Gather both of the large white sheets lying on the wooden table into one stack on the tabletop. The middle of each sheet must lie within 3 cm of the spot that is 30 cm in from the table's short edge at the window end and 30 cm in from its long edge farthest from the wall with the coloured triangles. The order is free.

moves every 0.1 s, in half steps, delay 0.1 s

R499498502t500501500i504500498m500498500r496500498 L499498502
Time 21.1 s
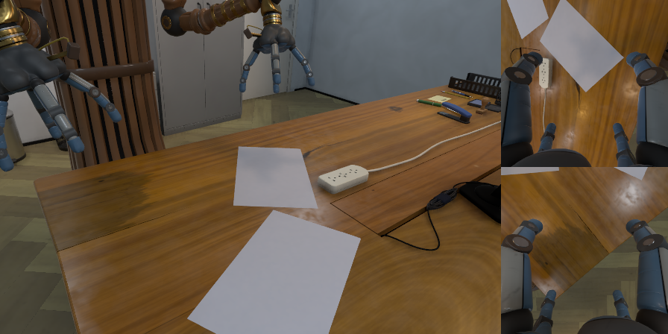C529 R403575408532595497428522435195t500390679i609500679m500609679r391500679e341536502 L518572518511592462401513503195t500610679i610500679m500390679r390500679e424536596

Rt500504501i511500495m500493502r489500495
Rt500518506i511500495m500485505r489500495
Rt500518505i511500494m500485504r489500494
Rt500515504i509500495m500485504r491500495
Rt500507501i509500495m500485503r491500495
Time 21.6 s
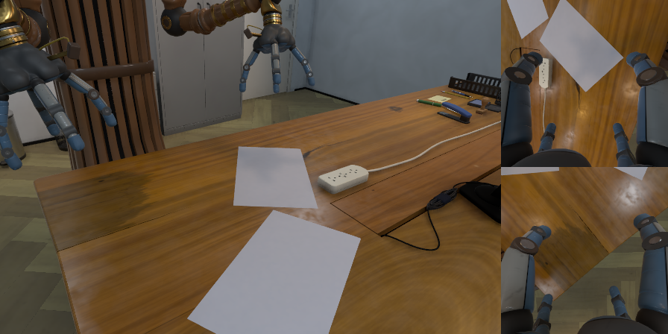C529 R403575408532595497428522435168t500407684i622500673m500595683r378500673e341536501 L518572518511592462401513503195t500610679i610500679m500390679r390500679e424536596

Rt500505500i506500496m500485502r494500496
Rt500504500m500485502
Rt500505500m500485501
Rt500506500m500485500
Rt500506500m500485500
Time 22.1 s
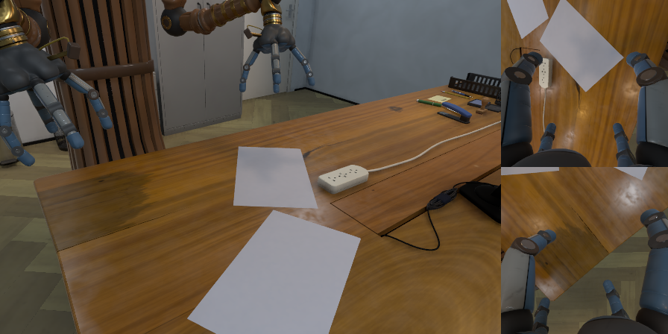C529 R403575408532595497428522435137t500416685i629500668m500573686r371500668e341536501 L518572518511592462401513503195t500610679i610500679m500390679r390500679e424536596

Rt500507499m500485499
Rt500508499m500485499
Rt500508498m500485498
Rt500509498m500485498
Rt500509497m500486497
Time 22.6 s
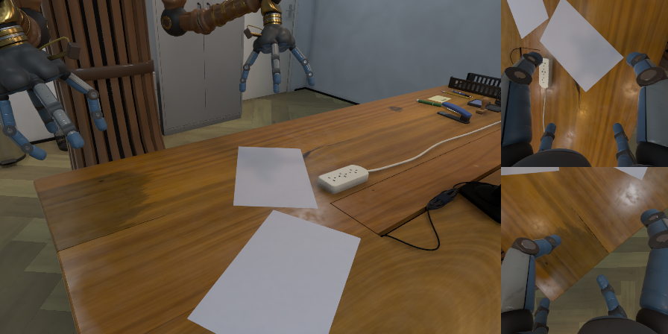C529 R403575408532595497428522435102t500428683i629500668m500550685r371500668e341536501 L518572518511592462401513503195t500610679i610500679m500390679r390500679e424536596

R496498502t500509497m500486496
Rt500507497m500486496
Rm500486495
Rm500487495
Rm500487494
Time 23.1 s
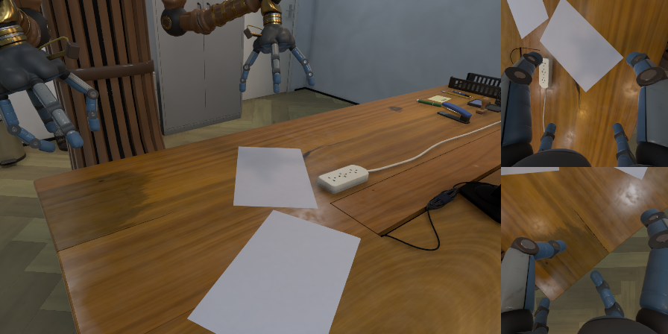C529 R403575408532595497428522435069t500440679i629500668m500529679r371500668e341536502 L518572518511592462401513503195t500610679i610500679m500390679r390500679e424536596

Rm500487494
Rm500487493 Li507500497r493500497
Rm500488493 Li519500491r481500491
Rm500488492 Li526500487r474500487
Rm500489492 Li523500487r477500487
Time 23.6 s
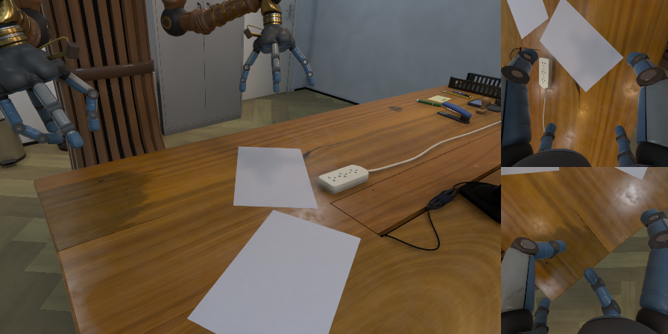C529 R403575408532595497428522435050t500440679i629500668m500510669r371500668e341536502 L518572518511592462401513503195t500610679i622500674m500390679r378500674e424536596

Rm500490493 Li516500489r484500489
Rm500491494 Li511500491r489500491
Rm500491494
Rm500492494
R502498501t500501500m500492494
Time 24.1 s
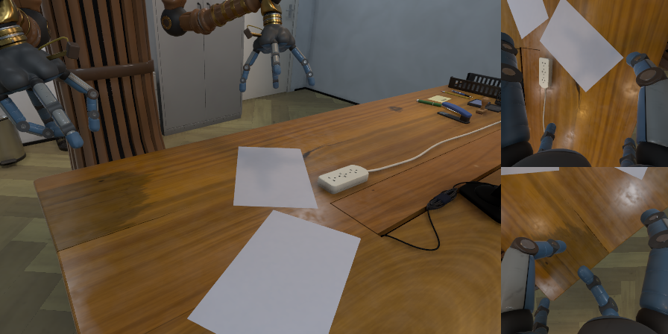C529 R403575408532595497428522435035t500440679i629500668m500495659r371500668e341536502 L518572518511592462401513503195t500610679i645500659m500390679r355500659e424536596

R507500500501502498500t500504499m500492494 L498500496501504498500
R517500496501506498500t500505498m500492495 L498502489504510498500
R533502493502512497500m500493495 L498502480507518497500
R551504487503516495500t500502498 L498504473508524495500
R566504482504522493500t500501498 L497506467509530494500
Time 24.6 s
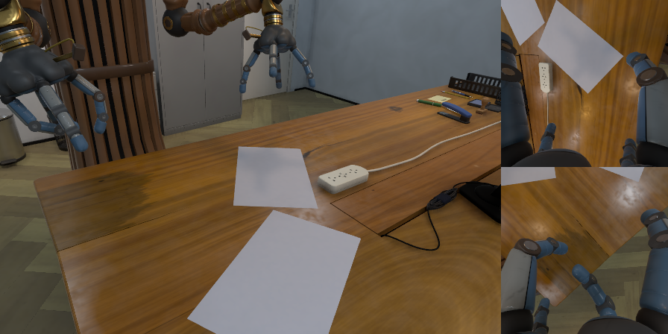C529 R411576406534594497423525441019t500445677i629500668m500483650r371500668e343536499 L518573514509593464402515516195t500610679i646500658m500390679r354500658e427536593

R574506480505526492500t500501498 L497506463511534493500
R578506481506526490500t500501498 L497506463511534493500
R581506480506526490500t500502498 L496504462511534493500
R581504480505526489500t500503498 L495504464511534493500
R579504479505526489500t500503498 L496504462511534493500
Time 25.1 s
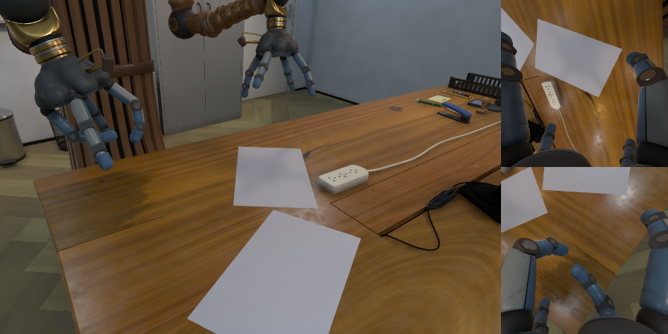C529 R430578400539592494414534461016t500447674i629500668m500483650r371500668e348535492 L518575505505596471413518545195t500610679i646500658m500390679r354500658e433537586

R581504480504528490500t500503498 L497506460510534495500
R582504478504528490500t500503498 L496506462510534495500
R581506480506526490500t500503498 L496504462511534493500
R581506480506526490500t500503498 L496504462511534493500
R581504480505528489500t500502498 L496506462511534493500
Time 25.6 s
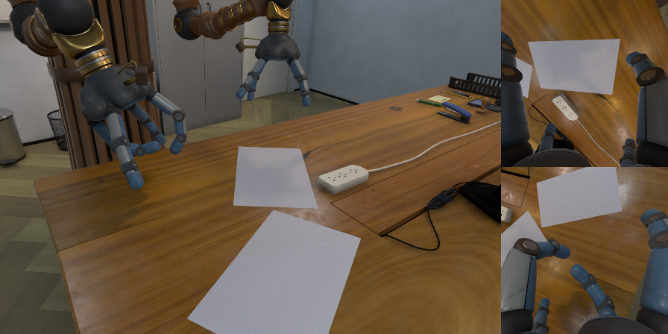C529 R453580394544589490411542486011t500452670i629500668m500483650r371500668e357532483 L517577494503598481433516573195t500610679i646500658m500390679r354500658e440536577

R581504480505528489500 L496506462511534493500
R579504479504526490500 L496504462511534493500
R581504480504526490500 L496504462511534493500
R581504480505528489500 L496506462510534492500
R579504479506528490500 L494506461510534492500
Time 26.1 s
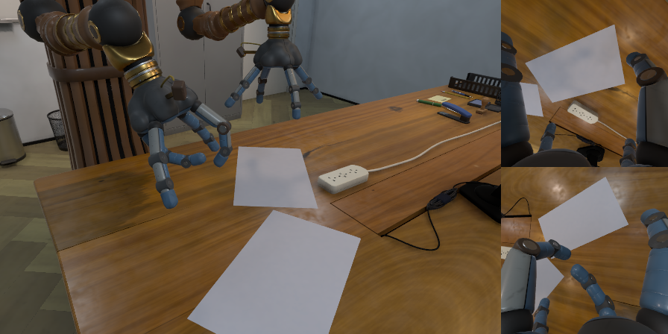C529 R476582388547586483414550512009t500454669i629500668m500483650r371500668e368527476 L516579484504599490462510592195t500610679i646500658m500390679r354500658e445534567

R579504479505526492500 L496504462511534493500
R578504481504526490500 L496504462511534493500
R567504483504522490500 L495506466509530494500
R552502488503518492500 L495504471507526493500
R533498493500512496500 L495502482505518496500
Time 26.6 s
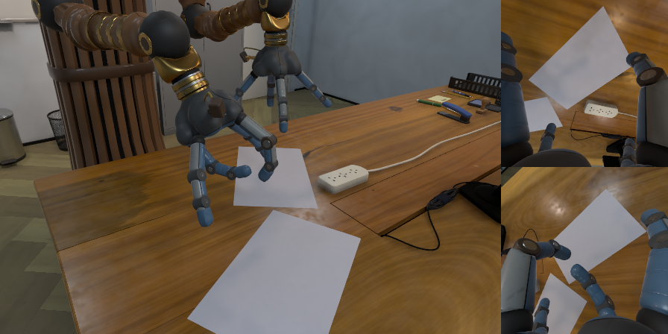C529 R498584382549584476424555535009t500454669i629500668m500483650r371500668e385518468 L516582473509600499495502600195t500610679i646500658m500390679r354500658e449532557

R518498497499508497500 L495498490504512498500
R507498500 L498498496
hold
hold
hold
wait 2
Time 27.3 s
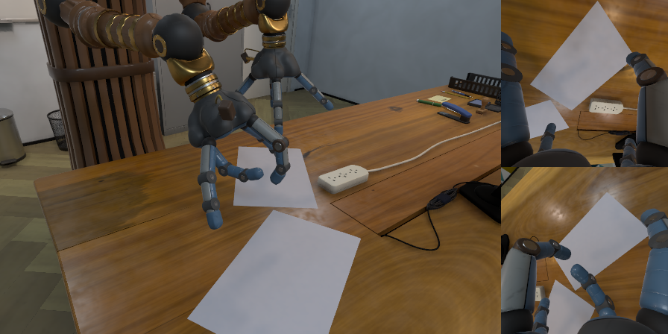C529 R501584381549583475426555538009t500454669i629500668m500483650r371500668e387517467 L516582471510599500500500600195t500610679i646500658m500390679r354500658e450531556

L496498502
L496496502
hold
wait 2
R497502501 L497502501
R497512501e503508492 L497512501e502512494
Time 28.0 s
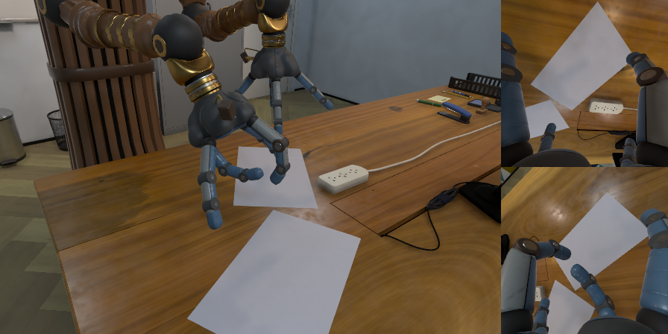C529 R501584381549583475426556538009t500454669i629500668m500483650r371500668e387517467 L515581471510599500500500600195t500610679i646500658m500390679r354500658e450531556

R499524502e503526492 L499526502e502528494
R499538502e504536493 L499540502e503540495
R499546502e506536494 L499548502e504542498
R499550502e506536494 L499550502e501540498
R499544502e506536494 L499544502e502540497
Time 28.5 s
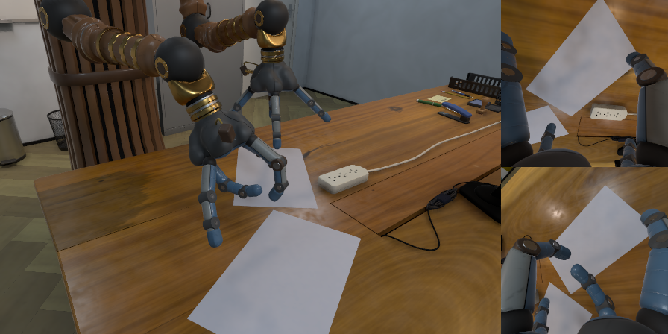C529 R501594381549583475426555538009t500454669i629500668m500483650r371500668e387524467 L515592472510600500500500600195t500610679i646500658m500390679r354500658e450539556

R497538501e505536496 L497538501e503540495
R496536502e505538496 L499538502e503540495
R498540503e505536496 L499540502e503540495
R499540502e506536494 L499540502e503540495
R498538499e504536493 L499540502e503540495
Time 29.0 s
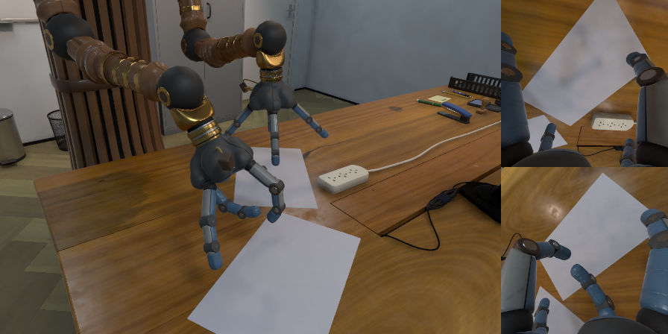C529 R501607381549583475426556538009t500454669i629500668m500483650r371500668e387538467 L515605472510600500500500600195t500610679i646500658m500390679r354500658e449553556

R497540501e504536493 L498540499e503540495
R499538502e505536496 L498538499e503540495
R499536502e505538496 L499534502e503540495
R499528502e505538496 L499528502e503540495
R497516501e503526495 L499516502e503526495
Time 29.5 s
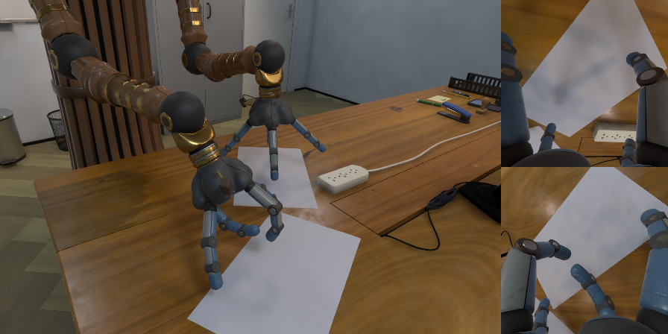C529 R501617381549583475426555538009t500454669i629500668m500483650r371500668e387547467 L515614472510599500500500600195t500610679i646500658m500390679r354500658e449562556

hold
hold
hold
hold
R499498502
R499500502 L497502501
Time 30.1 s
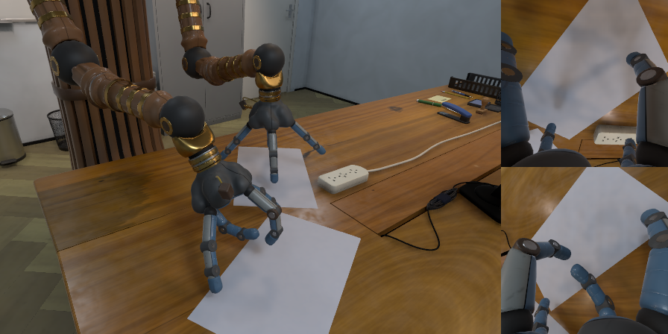C529 R501618381549583474426556538009t500454669i629500668m500483650r371500668e386551467 L515615472510599500500500600195t500610679i646500658m500390679r354500658e450565556

R499504502 L499506502499500502500
R499510502 L500512500498500506500
R500518500 L503520499500500512500
R500526500501500498500 L504526498500500514500
R500530500 L503528499500500512500
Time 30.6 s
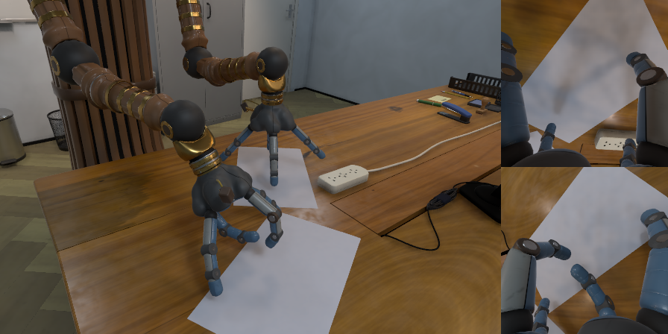C529 R501622381549583475426555538009t500454669i629500668m500483650r371500668e387550466 L516619471504600500500500600195t500610679i646500658m500390679r354500658e452565554

R497524501 L500522500500500507500
R497514501 L499516502500500504500
R496508502 L499508502
Ri500501500
Rr500501500
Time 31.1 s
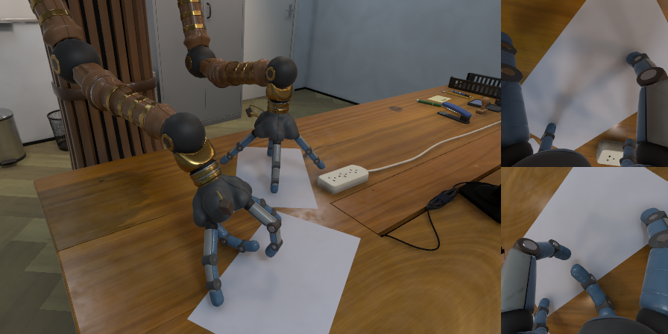C529 R501626381550583475426556538009t500454669i630498668m500483650r371499668e388550466 L516623471498600500500500600195t500610679i646500658m500390679r354500658e453564553

R499506502
hold
Lt500495500m500505500
Lt500496502m500505502
Lt500492503i497500503m500511504r503500503
Lt500489504i492500507m500515505r508500507
L498508503i492500507r508500507
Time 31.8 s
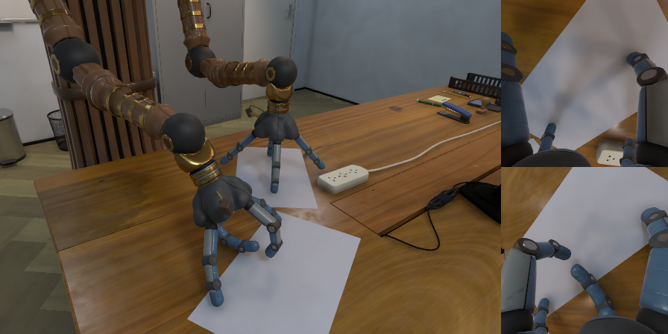C529 R501626381550583475426556538009t500454669i630499668m500483650r370499668e388550466 L516623471498600500500500600195t500609679i644500659m500391679r356500659e453564553

L498510503i491500507r509500507
Lt500492502i491500507r509500507
hold
Li494500504r506500504
Li497500502m500510502r503500502
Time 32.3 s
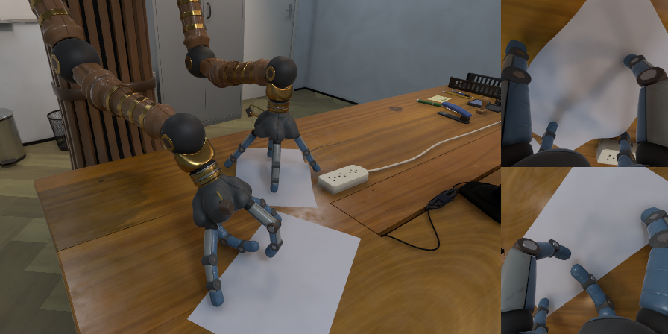C529 R501626381550583475426556538009t500454669i630499668m500483650r371499668e388549466 L516623471499600500500500600190t500605680i632500669m500396680r368500669e453564553

Lt500493501i498500501r502500501
Li497500501m500510502r503500501
Lt500492501i497500502m500510502r503500502
Li495500503r505500503
Li494500503r506500503
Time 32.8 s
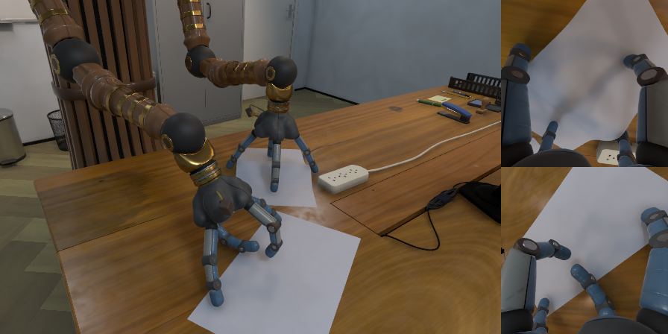C529 R501626381550583475426556538009t500454669i630499668m500483650r371499668e388549466 L516623471499600500500500600186t500604679i627500672m500398680r373500672e453564553

Li502500499r498500499
Li502500499r498500499
hold
Li502500499r498500499
Li502500499r498500499
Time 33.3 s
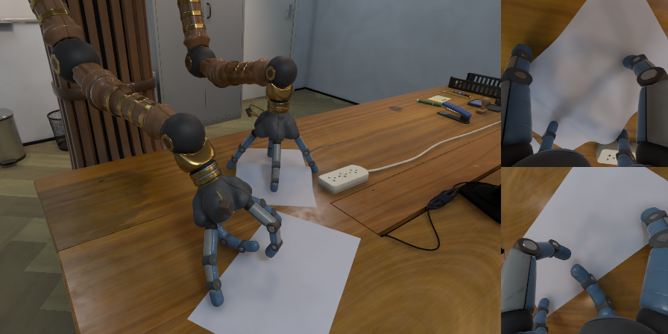C529 R501626381550583475426556538009t500454669i630499668m500483650r371499668e388549466 L516623471499600500500500600185t500603679i627500672m500398680r373500672e453564553

Li502500499r498500499
Li502500499r498500499
hold
Li502500499r498500499
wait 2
Li502500499r498500499
hold
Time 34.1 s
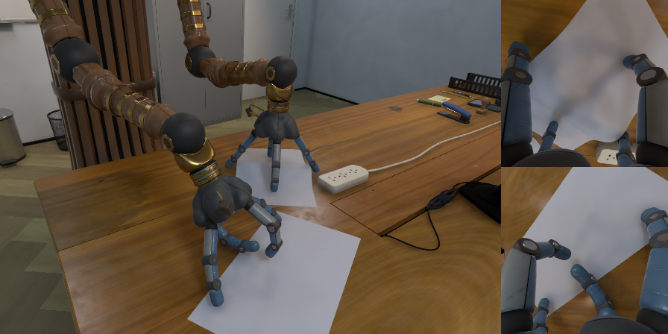C529 R501626381550583475426556538009t500454669i630499668m500483650r371499668e388549466 L516623471499600500500500600185t500603679i630500670m500398680r370500670e453564553

R493506500 Li502500499r498500499
R485506498500498500500
R469506492502494501500
R452508486502490501500 Li502500499r498500499
R434508482501488503500 Li502500499r498500499
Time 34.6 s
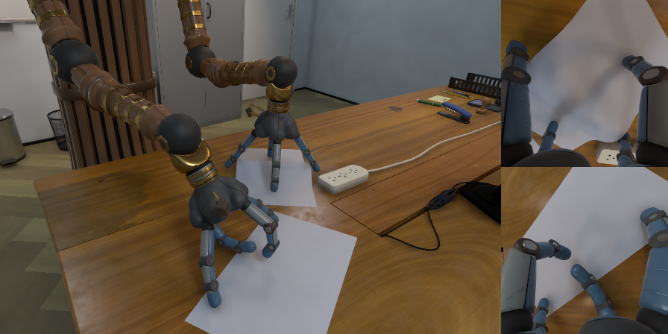C529 R498626380550583476425556536009t500454669i629498668m500483650r370498668e386551466 L516623471498600500500500600184t500602679i632500669m500399680r368500669e453564553

R416508480502486504500i500503500 Li502500499r498500499
R406506481504484505500 Li502500499
R404506484504484505500i501504500 Lr498500499
R402506490502484504500i501506500 Li502500499
R401506499503486507500i501508500
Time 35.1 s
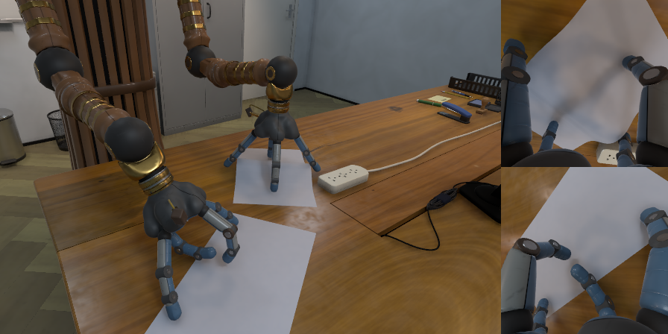C529 R477626375551584483420554527009t500454669i629498668m500483650r369498667e375556466 L516623471499600500500500600184t500602679i634500667m500399680r366500668e453564553

R401508506503486507500i500509501 Li502500499
R403508515503486507500 Li502500499r498500499
R402508524505488508500i498505501
R406510533505490508500i501502498r500504500 Lr498500499
R411510543505492508500i504498496 Li502500499r498500499
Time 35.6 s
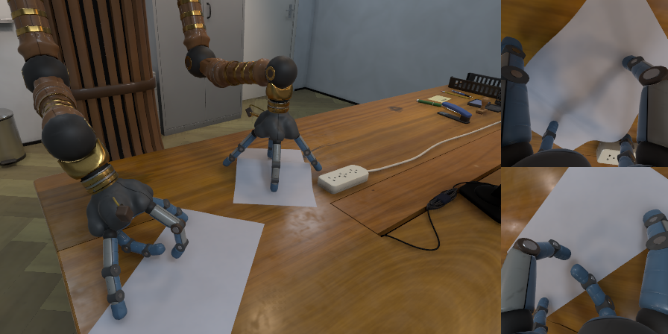C529 R452626377549587490415550516009t500454669i631503668m500483650r371497668e362562473 L516623471499600500500500600184t500602679i637500665m500399680r363500666e453564553

R416510554505492508500i504496496r500505501
R424508564502494508500i501495498r500507500
R434506572502496508500i497498502r501509501 Lr498500499
R447506580502498508500i496501503r503509502 Li502500498
R459504588499500509500r506508503
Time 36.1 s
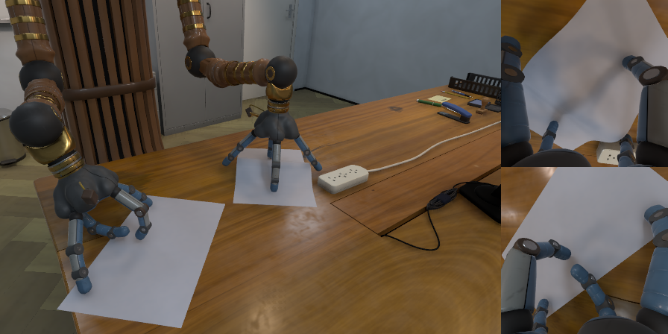C529 R431626391544590495411544513009t500454669i633498665m500483650r368500667e351568487 L516623471499600500500500600184t500602679i639500664m500399680r362500665e453564553

R471506595499502509500r508505505
R486508597498502506500r509502505 Li502500498r498500498
R502508598500504504500i497501502r509499505
R516510595498506503500r508497504
R527510588496506502500i496501503r504496502 Li502500498r498500498
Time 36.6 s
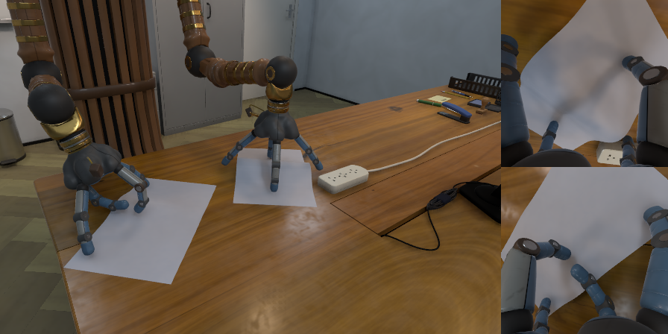C529 R424626415540592495410540516009t500454669i633499666m500483650r373502670e340571506 L516623471499600500500500600183t500602679i641500662m500399680r360500662e453564553

R535508576497506501500i494502504r499497500
R538508564497506501500i495501503r495501497
R538508552499506502500i492502505r493505496 Li502500498r498500498
R533506542499504502500i488503507r497505498
R526506533500502500500i488504507r500503500
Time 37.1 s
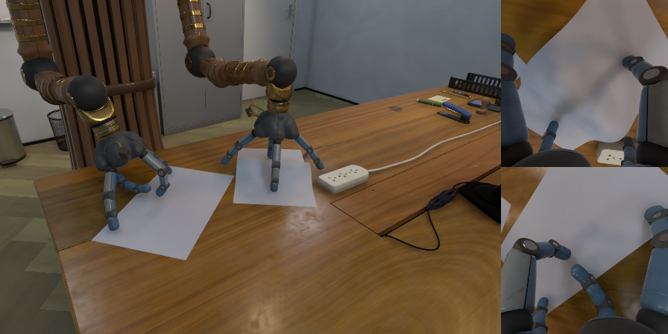C529 R434626434538592491411539522009t500454669i633499666m500483650r370498667e334571514 L516623471499600500500500600183t500602679i643500659m500399680r357500660e453564553

R520506524500502500500i488504507r501501501 Li501500499r498500498
R514506519i488503507
R509508513i488502507
R505508508503500499500i489500506r503501502
Ri490499506
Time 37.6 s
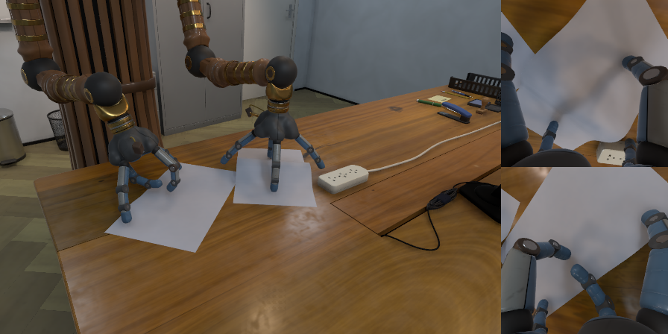C529 R438626438538592489411539523009t500454669i629502668m500483650r367499666e334571515 L516623471499600500500500600183t500602679i644500658m500399680r355500658e453564553

Ri490497505
Ri491497504
Ri493498503
Ri496502502
Ri499505501
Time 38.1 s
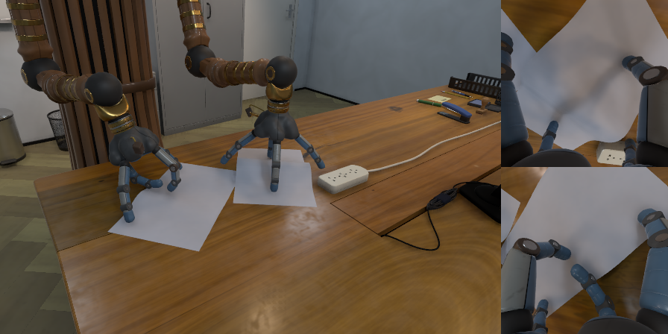C529 R438626438538592489411540523009t500454669i627497669m500483650r367499666e334571515 L516623471499600500500500600183t500602679i644500658m500399680r355500658e453564553

Ri502508500
Ri502509500
Ri502509500
Ri500507500
Ri498505501 Lt500507499i502500500m500492499r500500501
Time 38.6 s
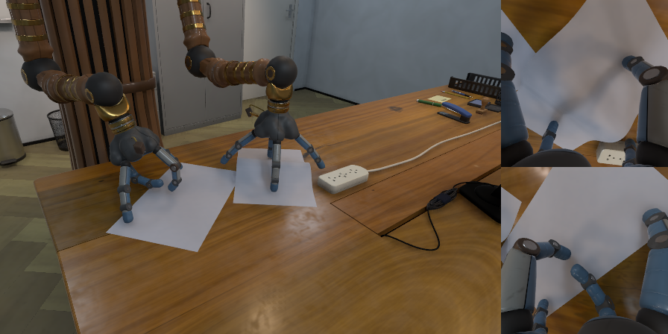C529 R438626438538592490411540522009t500454669i631502668m500483650r368499667e334571515 L516623471499600500500500600183t500602680i644500658m500399680r355500658e453564553

Ri501502499 Lt500508499m500489498
Ri502499498 Lt500509499m500488498r499500500
Ri503497497 Lt500507499m500492498
Ri503495497r503502502 Lt500505499
Ri500495499
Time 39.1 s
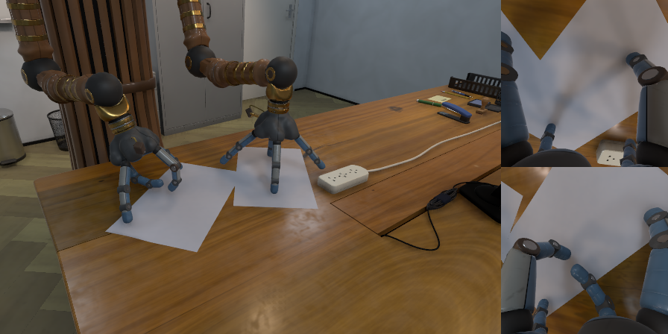C529 R438626438538592490411540523009t500454669i633501666m500483650r368499667e334571515 L516623471498600500500500600195t500609679i646500657m500388678r354500657e453564553

Ri496497502r503502502 L494508501m500498500
Ri496502503r503501502 L488508497
Rr502501502 L475508491m500499500
Ri497504503 L460508482t500500499m501499499
L445508470t500499500m502499499
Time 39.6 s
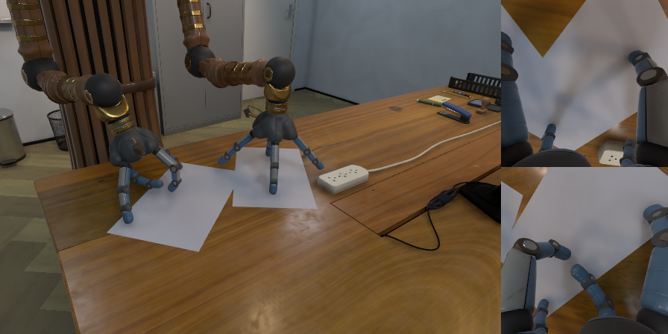C529 R438626438539592491411540523009t500454669i633497666m500483650r368499667e335571515 L514623470499600500500500600195t500613678i646500657m498388679r354500657e453564553

Ri496503502 L439508462502502501500m502499499
R498506503i494505504 L448508451502506501500t500498501
Ri491507505 L475508439500512500500t500497502m503500500
L496506431500516500500t500496502m503501500
Ri490506506 L513506428502516501500t500495502
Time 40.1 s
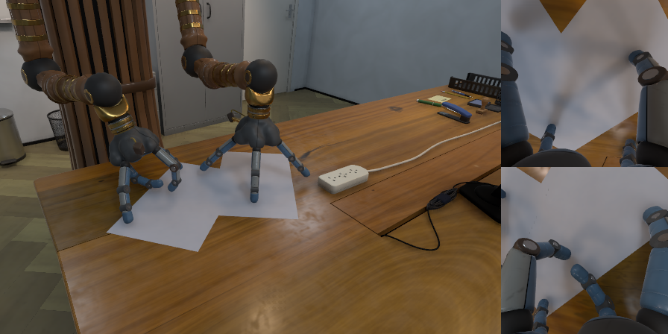C529 R438626438539592490411540523009t500454669i632499667m500483650r368499667e335571515 L502623458499600500504500600195t500614677i646500657m499389678r354500657e451563548

Ri489505506r503501501 L515508427502516501500t500495502
Ri488504506 L506508426500514500500t500494502
Ri488503507 L493506425498512499500t500494502m499502501
Ri489502506 L482506427500510500500t500493502m499503501
Ri490501506 L474506432500510500500t500493503m499503502
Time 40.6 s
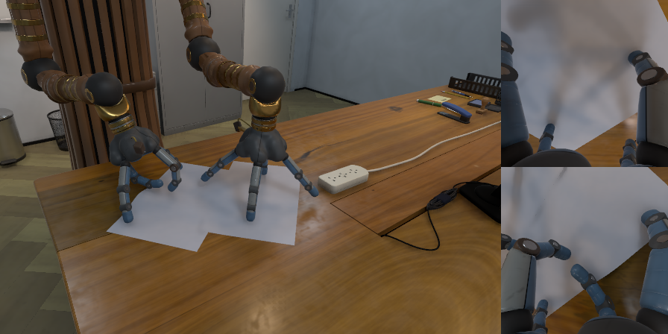C529 R438626438538592489411540522009t500454669i629501668m500483650r367499666e334571515 L505623438498600500517500599195t500613678i646500657m502388678r354500657e459553530

Ri491500505 L472508440498508499500t500494502
Ri492499504 L473508452498506499500
L480508468500504500500t500494502
Ri493499503 L487508483
Ri495501503
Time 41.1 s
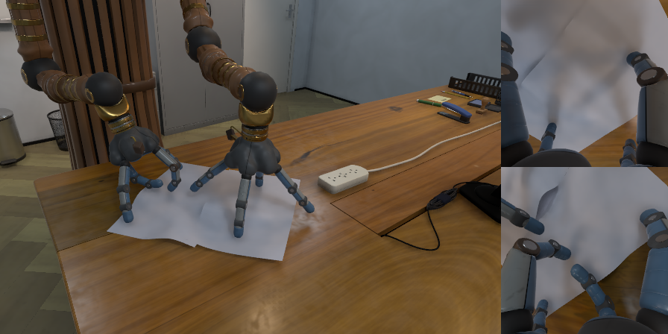C529 R438626438538592489411540523009t500454669i628499669m500483650r367499666e334571515 L499623423498600500523500597195t500610679i646500657m500391679r354500657e460544519

Ri496502503 L496510500m501500500
Ri496504502
Ri497505502 Lt500495502
Ri497506502
Ri497506502
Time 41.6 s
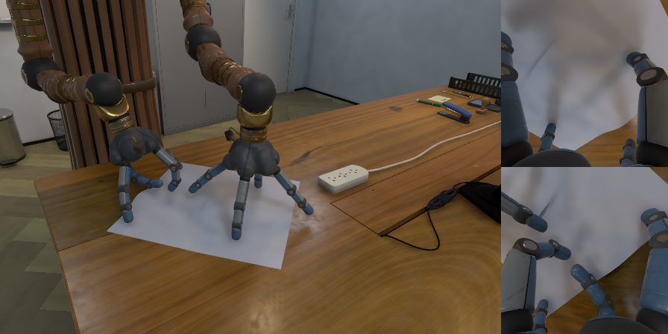C529 R438626438538592489411540523009t500454669i629500668m500483650r368499666e334571515 L499623422498600500523500597195t500610679i646500657m500390679r354500657e460544518

L496508502t500495502
L496502502
Ri497503502 L497492505m500501500
Ri497502502 L500472514498502499500t500497501
Ri496501502 L505450529t500501500
R501502503i496500502 L512440552498500496500t500503499m500499500
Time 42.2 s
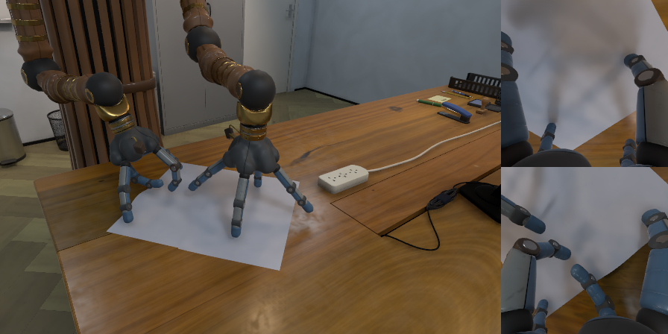C529 R438626438538592489411540522009t500454669i630501668m500483650r368499666e334571515 L499621423499600500524500597195t500606681i646500657m500391679r354500657e460545520

R506492502i496499502 L520440574496500495500t500503498
R523482498i496499502 L523448588494500494500t500502499
R546472491501500498500i500499500 L524454593495500492500
R569470484i502500499 L526460597497500493500t500501500
R586474481501500498500i503500499 L525464599497498493500
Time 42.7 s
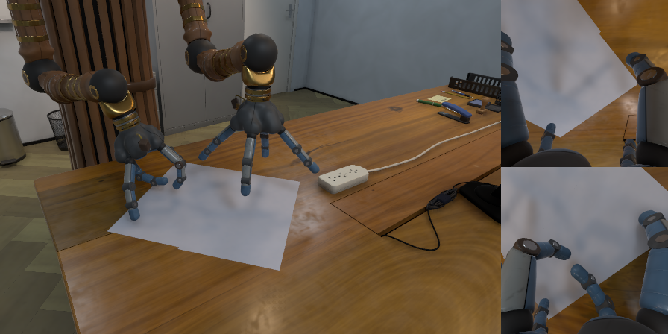C529 R445622436539592490411540523009t500454669i627500669m500483650r370500668e340571508 L504604445505600494524504597195t500609679i646500657m500390679r354500657e455559541

R595478477499500497500i502500499 L524466600495498492500
R596482475 L526468601495500490500
R597486478498500496500 L526468601495500490500
R597488478499500494500 L524470600494500491500
R597490478499498494500 L524470600493500489500
